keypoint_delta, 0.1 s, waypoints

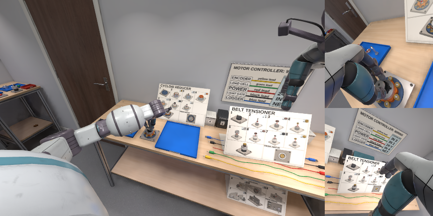R 401 182 366, 0 100 0, 66 0 75, 119, tips 21 -13 152, 30 130 154, 6 130 155. L -91 587 694, -2 100 2, 61 3 -79, 17, tips 22 -38 153, 35 -74 155, 9 -76 154. Camera 664, 0 53 85, 100 0 0

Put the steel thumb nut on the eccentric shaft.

R500500499499501501499501501 L497502497485500509519500495t501488497i498506498m500504498
